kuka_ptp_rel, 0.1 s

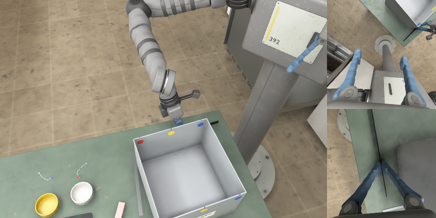R joints 67 56 -85 115 -118 80 -115, 437 -179 17, -4 33 -94, 53 81 26, 0. L joints 117 38 -72 122 -101 133 -140, 316 125 402, 0 0 -100, -7 -100 0, 124. Camera 919 102 894, -48 -36 -80, -62 79 1

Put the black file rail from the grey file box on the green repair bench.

R: GRIP(4.6)
